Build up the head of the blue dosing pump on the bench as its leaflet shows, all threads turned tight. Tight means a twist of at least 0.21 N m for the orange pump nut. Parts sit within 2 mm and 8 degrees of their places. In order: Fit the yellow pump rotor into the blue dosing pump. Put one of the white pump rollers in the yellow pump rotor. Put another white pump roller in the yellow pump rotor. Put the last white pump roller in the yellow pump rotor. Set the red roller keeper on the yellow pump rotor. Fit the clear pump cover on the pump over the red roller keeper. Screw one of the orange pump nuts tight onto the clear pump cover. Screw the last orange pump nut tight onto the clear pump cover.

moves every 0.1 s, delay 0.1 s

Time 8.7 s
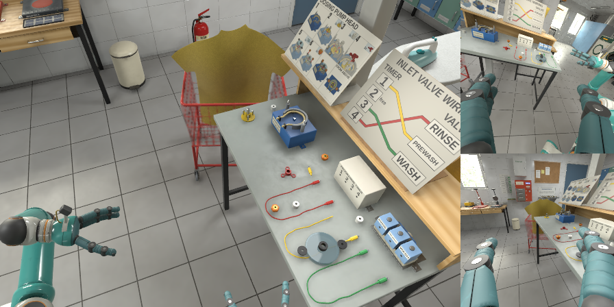C550 R515711312489507599599497512126t500425646i512574647m488574647e541775234 L416702352595529514522474406126t500575645i512426647m488426647e336746380

hold
R500498500 L500498500
R500494499e499493495 L500494499e493493497
R500489499e498488491 L499489499e488487494
R499484499e497483490 L499484499e487483493
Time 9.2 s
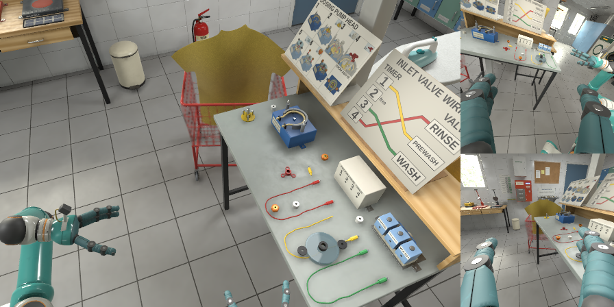C550 R515708312489507599599497512126t500425646i512574647m488574647e542774233 L416700352595529514522474406126t500575645i512426647m488426647e334744379

R499480500e498479491 L500481500e489479493
R500476500e499475492 L500476499501500500500e490475493
R501473500501500500500e501471493 L500473500e491472494
R500475500e501474495 L500475500e493475495
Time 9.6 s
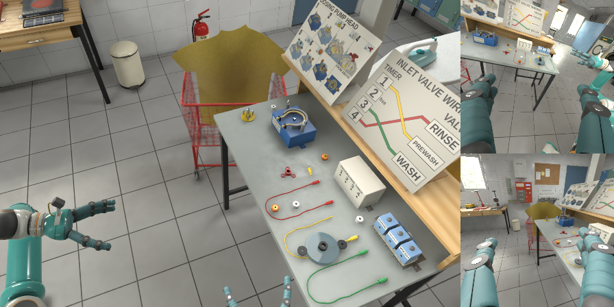C550 R515699311488507599599496512126t500425646i512574647m488574647e541764229 L416690351595529515522475406126t500575645i512426647m488426647e330735376

R500479500e500478496 L500479500e495479495
R500480500e499479496 L500479500e495480495
R500479499e499478496 L500479499e495479495
R500478499e499477496 L500479499e495479495
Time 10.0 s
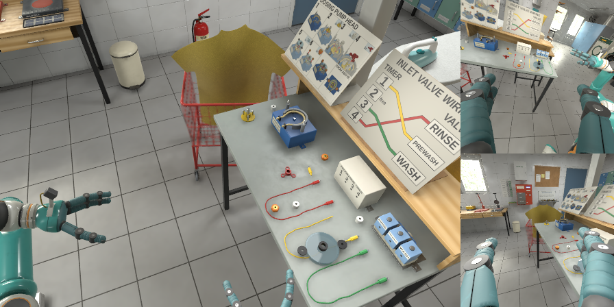C550 R515689311488506599599496512126t500425646i512574647m488574647e541753227 L416680351595529515522475406126t500575645i512426647m488426647e327724374

R500478500e499477496 L500478500e495478495
R500477500e500475497 L500476500e495476494
R500478500e499477497 L500478499e495478495
R500479499e498478496 L500479499e495480494
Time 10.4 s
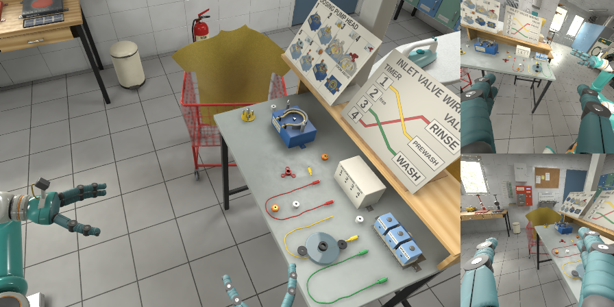C550 R515678311488506599599496512126t500425646i512574647m488574647e541742225 L416670351595529515522475406126t500575645i512426647m488426647e325714372

R500477499e498477495 L499477499e495478493
R500476499e499475495 L499476500501500499500e494477493
R499479500500500499500e499477496 L500478500e494479493
R499481500e498481496 L500481500500500500500e495480493
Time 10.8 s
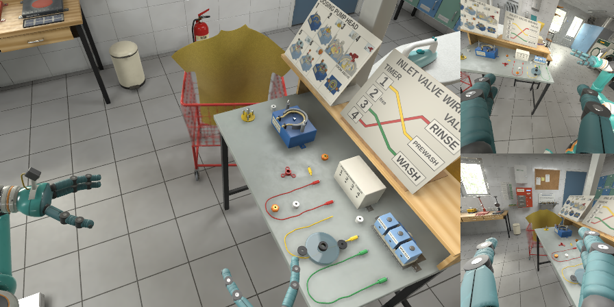C550 R515668311488506599599496512126t500425646i512574647m488574647e540732223 L416660351595528515522475406126t500575645i512426647m488426647e322704369

R500481499e497481495 L500481499e495480492
R500481499e496480493 L500481499e495480491
R500481500e496479492 L500481500e494480489
R501484501e495480492 L500483501e492482487
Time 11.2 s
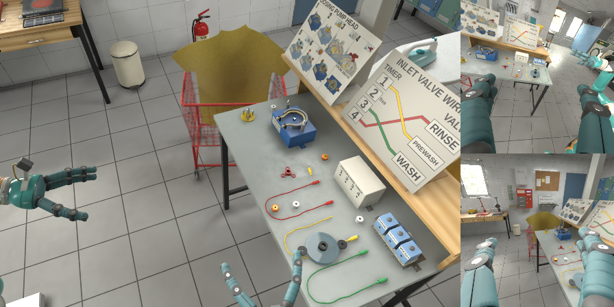C550 R515660311488506599599496512126t500425646i512574647m488574647e539723221 L416651350595528515522475406126t500575645i512426647m488426647e320695365

R501489502e494484491 L501489502499500500500e491487486
R501495503499501501500e496489493 L501496503e493493489
R501501503e498495496 L501501504499500501500e496497495
R501502502499500500500 Le498499499
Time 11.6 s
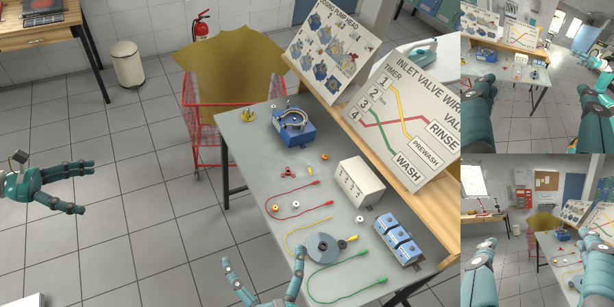C550 R515656312489507599599496511126t500425646i512574647m488574647e537716218 L416648351595528514522474406126t500575645i512426647m488426647e317689360

R500499500
hold
hold
hold
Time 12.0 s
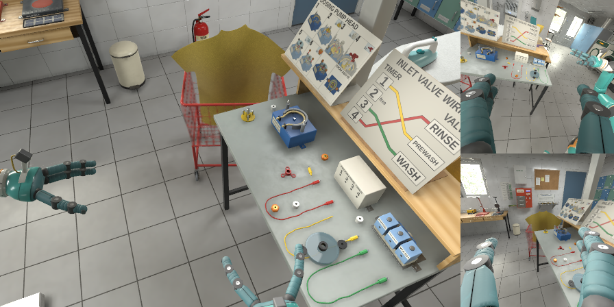C550 R515657312489508599599496512126t500425646i512574647m488574647e537715217 L416648352595529514522474406126t500575645i512426647m488426647e316689360

B504501496
B511502490
B520503482
R501500503 B528503475
B535504468
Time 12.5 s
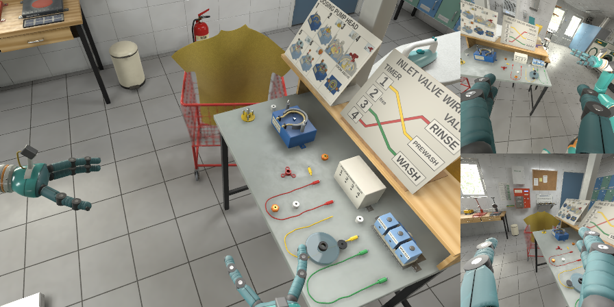C550 R518656312492507599600496509126t500425646i512574647m488574647e537715218 L420648355595529512519474405126t500575645i512426647m488426647e320689367

B542505462
B548506456
B553507450
B558507446
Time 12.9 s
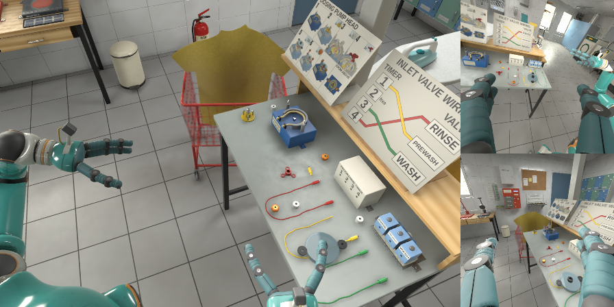C550 R529656317503507600600496497126t500425646i512574647m488574647e537715221 L436648370596529501508474404126t500575645i512426647m488426647e338689393

B563506443
B566506440
B568507437
L501500500 B569507436
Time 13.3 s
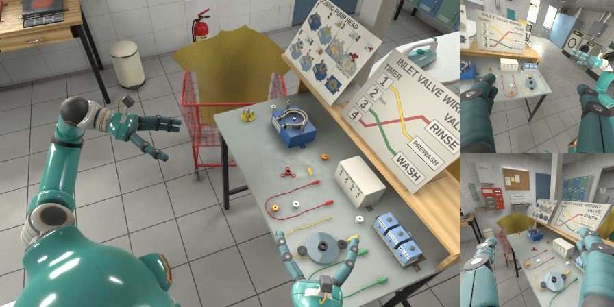C550 R546656321520507598598496480126t500425646i512574647m488574647e537715224 L464648390594529484492474404126t500575645i512426647m488426647e372689428

B569507436
B569507437
B568507438
B565507440
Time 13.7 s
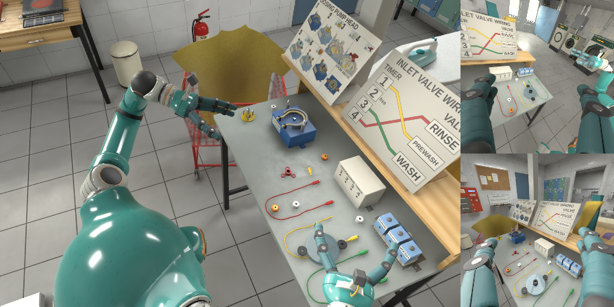C550 R565656321539507592592496461126t500425646i512574647m488574647e538715228 L499648405589529466473474407126t500575645i512426647m488426647e416689461

B561506443
B557506447
B553506452
B547506457
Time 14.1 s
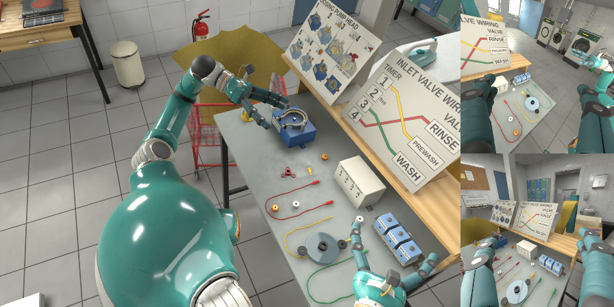C550 R583656318555507583584496446126t500425646i512574647m488574647e539715232 L532648412582529450457474414126t500575645i512426647m488426647e460689482

B540505462
B533504469
B526503476
B518503483
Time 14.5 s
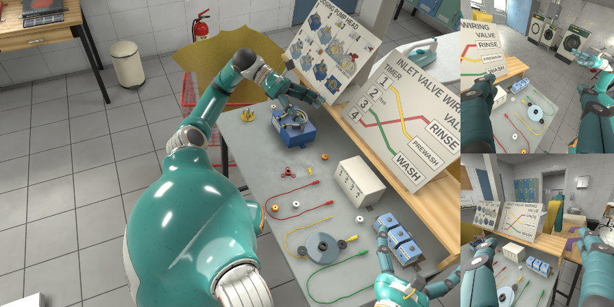C550 R595656315564508576577496436126t500425646i512574647m488574647e541715234 L555648414575529441447474419126t500575645i512426647m488426647e492689492

B510502490
hold
hold
hold
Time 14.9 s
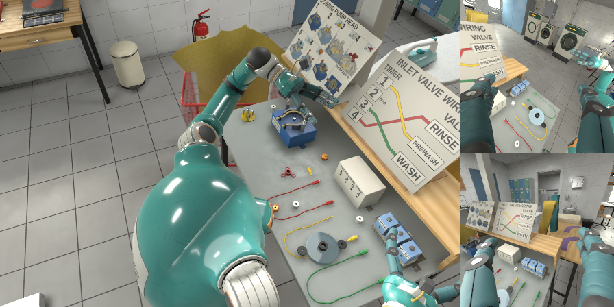C550 R598656313567507574575496433126t500425646i512574647m488574647e541715234 L562648414573529438444474421126t500575645i512426647m488426647e501689494

hold
hold
hold
L500502500501500500500
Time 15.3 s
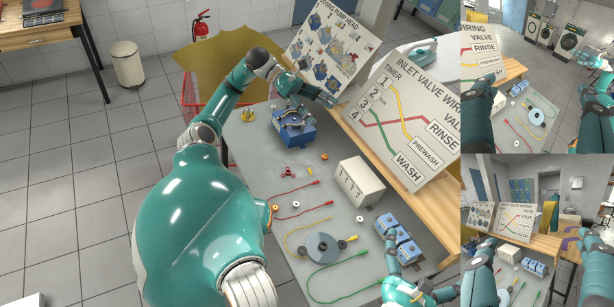C550 R597656313567507574575496433126t500425646i512574647m488574647e541715234 L562648414573529439444474421126t500575645i512426647m488426647e501689494

L502505500502499501500e495495502
L505510501504497502500e489489504
L507515503506496503500e486485504
L508519505508495505500e483482505
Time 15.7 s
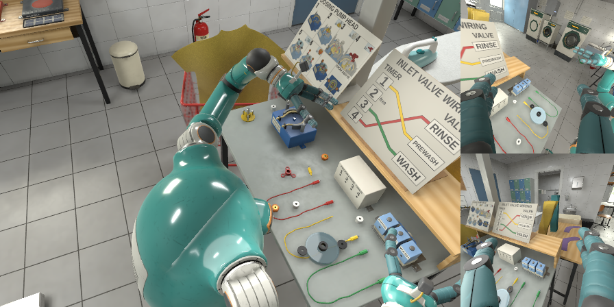C550 R597656313567507574575496433126t500425646i512574647m488574647e541715234 L563651414574532441446476419126t500575645i512426647m488426647e499687495

L510524509509493506500e480479505
L510528514510492506500e474477505
L509533520510491507500e470476504
L507534527510489508500e467474502
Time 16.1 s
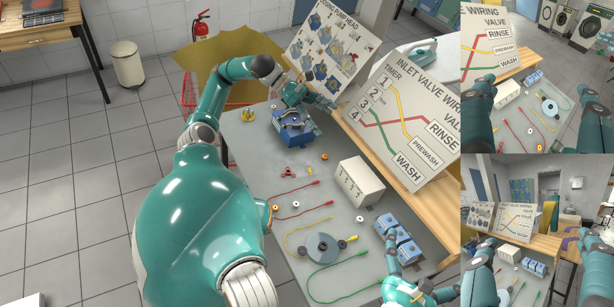C550 R597656313567507574575496433126t500425646i512574647m488574647e541715234 L567661418576545454456483412126t500575645i512426647m488426647e490678497

L504537534509488509500e464473499
L499536540509487509500e458472497
L495538546508485509500e459475494
L489533550507485508500e457475490
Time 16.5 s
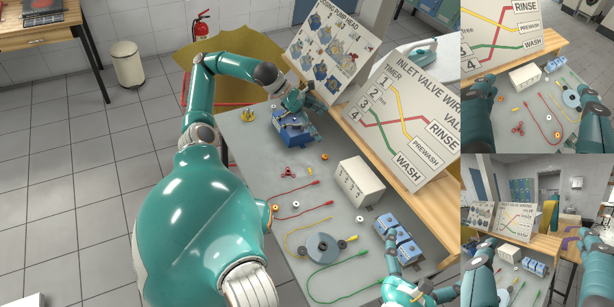C550 R598657313567508574575496433126t500425646i512574647m488574647e541715234 L569678433576560475475492404126t500575645i512426647m488426647e474667497

L483535552506484509500e457478488
L478531552504484508500
L473527551503484507500
L469526548502484507500e462486482
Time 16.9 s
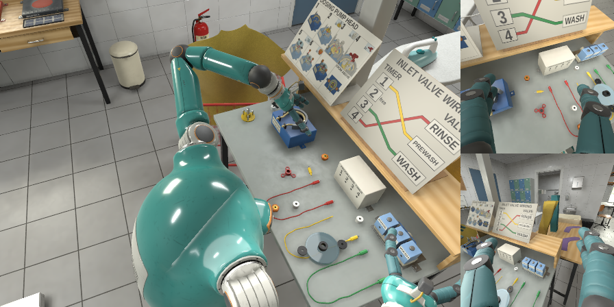C550 R597656313567507574575496433126t500425646i512574647m488574647e541715234 L563692457571570498499499400126t500575645i512426647m488426647e455657492

L468522542501485505500e466490482
L469518536500487504500e469493482
L471516530499488503500e474494483
L474513525499490502500e478496485
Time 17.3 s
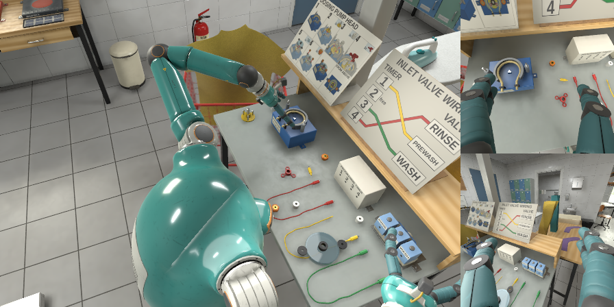C550 R597656313567507574575496433126t500425646i512574647m488574647e541715234 L549703476564575514521501402126t500575645i512426647m488426647e439652484

L478509519499492502500e482497487
L483508513499494502500e488498490
L490504507500496501500e493499494
L496501503
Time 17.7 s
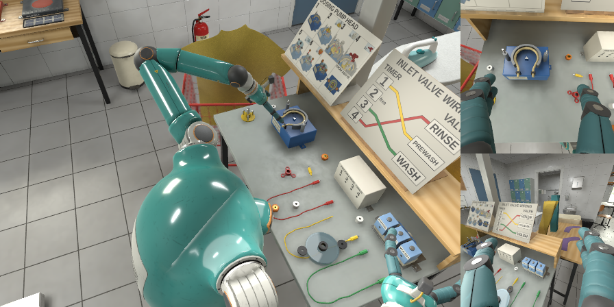C550 R597656313567507574575496433126t500425646i512574647m488574647e541715234 L539707485560577521533500406126t500575645i512426647m488426647e430650478

hold
hold
L499502503t500498500i500502500m500502500
L496505508499500501500t500490500i500510500m500510500
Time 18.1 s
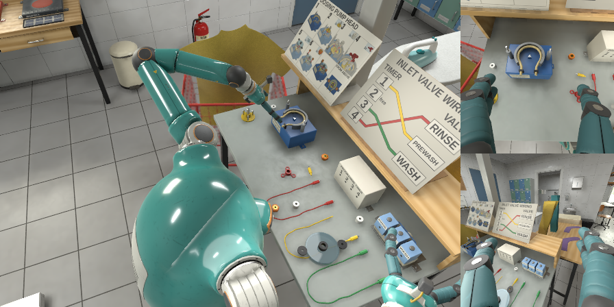C550 R597656313567507574575496433126t500425646i512574647m488574647e541715234 L538708486559577522535500406126t500575645i512426647m488426647e430650477

L492511516498500504500t500488500i500512500m500512500
L489516524497499507500t500489500i500511500m500511500
L487519529496499512500t500492500i500511500m500511500
L485521532494500516500t500494500i500511500m500511500
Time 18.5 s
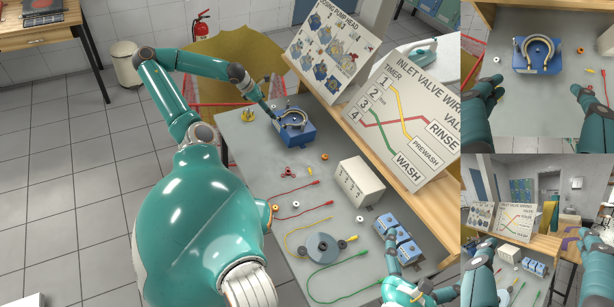C550 R597656313567507574575496433126t500425646i512574647m488574647e541715234 L534713495553583520535500406106t500562646i512439647m488439647e430650477

L485522534493500518500t500495500i500511500m500511500
L485522534493499518500t500494500i500511500m500511500
L485523533493499518500t500493500i500511500m500511500
L485523533493499518500t500492500i500511500m500511500
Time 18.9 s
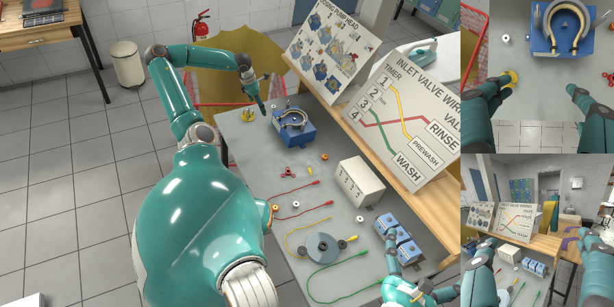C550 R597656313567507574575496433126t500425646i512574647m488574647e541715234 L527723509529595510536499407086t500555646i512452647m488452647e438652483

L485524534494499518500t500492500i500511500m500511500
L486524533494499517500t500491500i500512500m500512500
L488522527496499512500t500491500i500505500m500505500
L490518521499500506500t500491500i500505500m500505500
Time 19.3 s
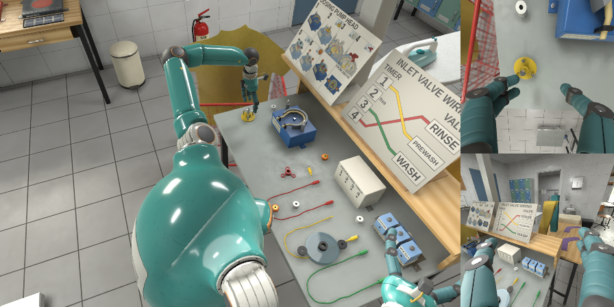C550 R597656313567507574575496433126t500425646i512574647m488574647e541715234 L520734523504600500537499407063t500545646i512465647m488465647e451658491

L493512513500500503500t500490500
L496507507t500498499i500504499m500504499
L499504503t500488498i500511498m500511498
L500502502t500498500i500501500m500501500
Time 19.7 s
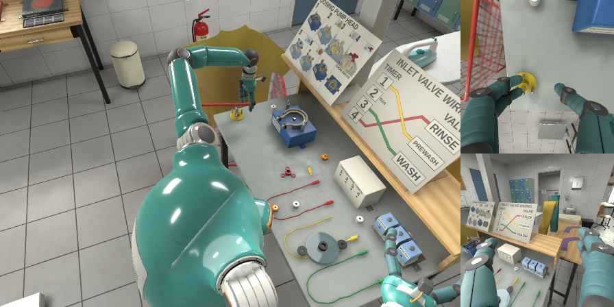C550 R597656313567507574575496433126t500425646i512574647m488574647e541715234 L517739528499600499537500407051t500537646i512469647m488469647e455662493

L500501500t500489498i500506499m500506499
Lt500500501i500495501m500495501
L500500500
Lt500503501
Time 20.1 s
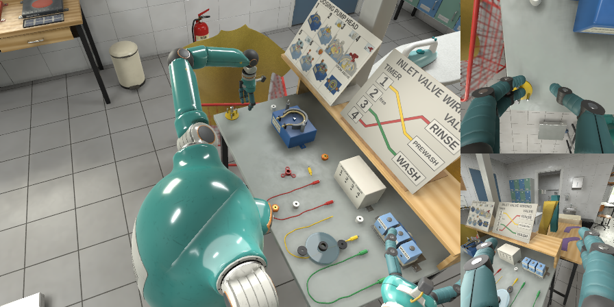C550 R597656313567507574575496433126t500425646i512574647m488574647e541715234 L517740528500600500537500407040t500530645i512472646m488472646e455662493

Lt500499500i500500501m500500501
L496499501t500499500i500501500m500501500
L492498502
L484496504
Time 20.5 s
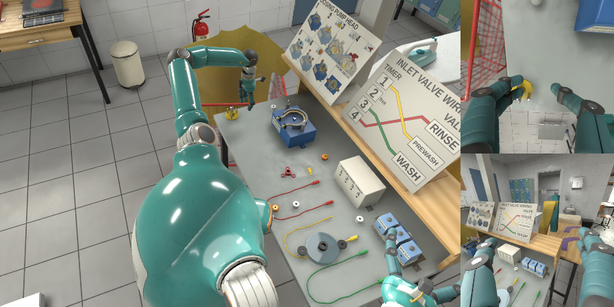C550 R597656313567507574575496433126t500425646i512574647m488574647e541715234 L516739529500600500537500407043t500530646i512470647m488470647e454661493

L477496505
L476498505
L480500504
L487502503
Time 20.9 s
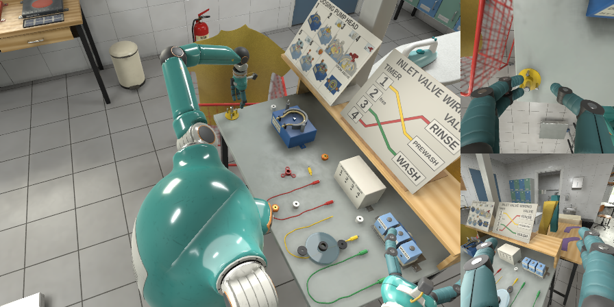C550 R597656313567507574575496433126t500425646i512574647m488574647e541715234 L507738531500600500537500407042t500530646i512471647m488471647e449658491

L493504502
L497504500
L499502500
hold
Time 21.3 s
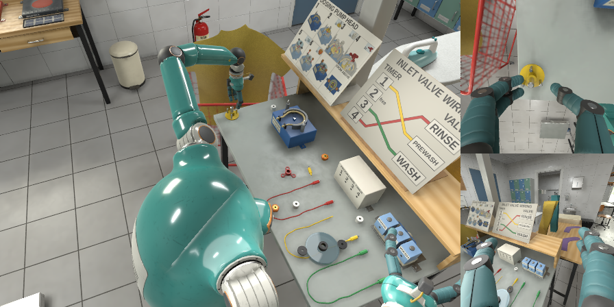C550 R597656313567507574575496433126t500425646i512574647m488574647e541715234 L504739532500600500537500407042t500530646i512471647m488471647e447657490

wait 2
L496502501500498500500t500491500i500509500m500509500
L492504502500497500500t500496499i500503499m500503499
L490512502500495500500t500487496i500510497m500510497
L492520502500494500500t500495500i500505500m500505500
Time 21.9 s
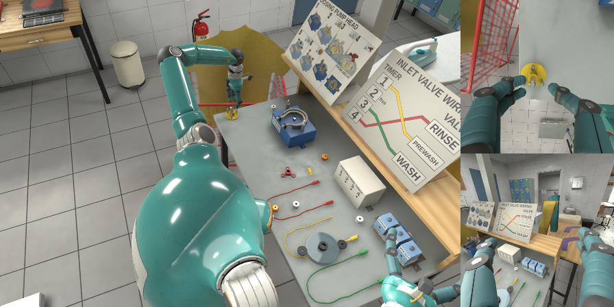C550 R597656313567507574575496433126t500425646i512574647m488574647e541715234 L502740532500600500539500408033t500525646i512475647m488475647e447657489

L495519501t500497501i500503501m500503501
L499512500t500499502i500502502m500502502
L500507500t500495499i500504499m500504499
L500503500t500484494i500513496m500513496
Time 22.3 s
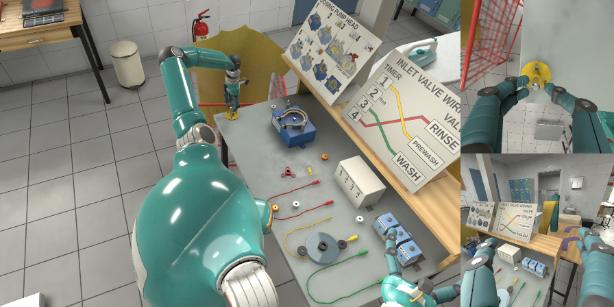C550 R597656313567507574575496433126t500425646i512574647m488574647e541715234 L500747533500600500544500410023t500520645i512480647m488480647e448658490

L500501500t500501500i500501500m500501500
Lt500505502
Lt500509503
hold
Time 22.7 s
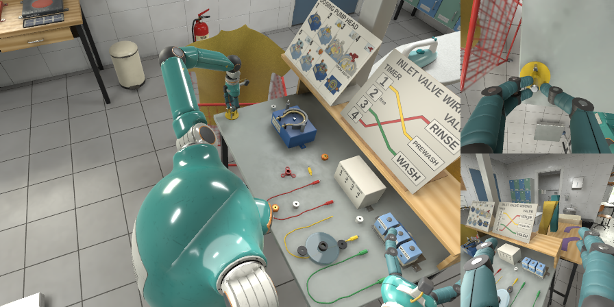C550 R597656313567507574575496433126t500425646i512574647m488574647e541715234 L500748533500600500544500410014t500516644i512484646m488484646e448658490

Lt500496500i500504500m500504500
Li500505500m500505500
L500501501i500505500m500505500
Lt500495500i500505500m500505500
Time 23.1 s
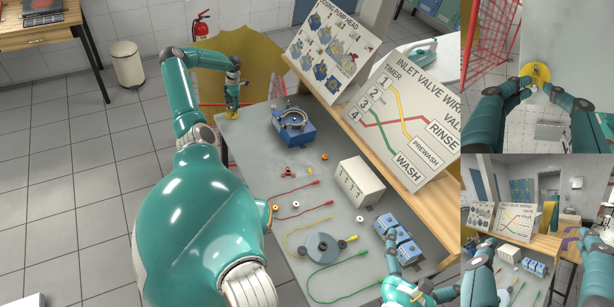C550 R597656313567507574575496433126t500425646i512574647m488574647e541715234 L500748533500600500544500410014t500516645i512485647m488485647e448658490

Lt500496500i500505500m500505500
Lt500496500i500505500m500505500
Lt500501500i500505500m500503500
L501497499t500498499i500502499m500502499
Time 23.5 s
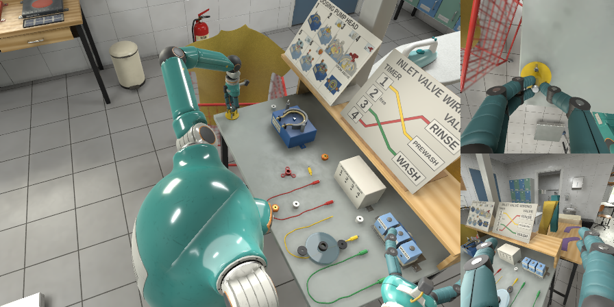C550 R597656313567507574575496433126t500425646i512574647m488574647e541715234 L500749533500600500544500410006t500512646i512490647m488489647e448658490

L504492498t500494497i500503498m500504498
L512485496t500489496i500505497m500506497
L520480493m500507497
L530476489i500506498
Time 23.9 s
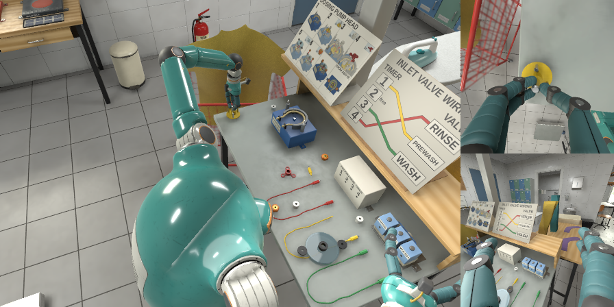C550 R597656313567507574575496433126t500425646i512574647m488574647e541715234 L502745532500600500544500410003t500511645i512491646m488490647e448658490

L537473486m500508497
L542474484500501500500
L544475483500502500500
L544477483500502500500
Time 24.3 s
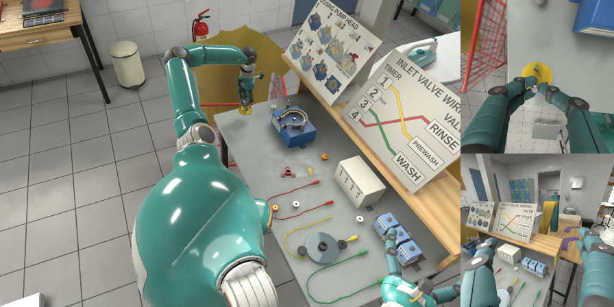C550 R597656313567507574575496433126t500425646i512574647m488574647e541715234 L518734526500600500543500410002t500510645i512492646m488490647e453660493

L545478483500502500500e530509508
L546480483500502500500
L547481482500502500500
L546485481500502500500
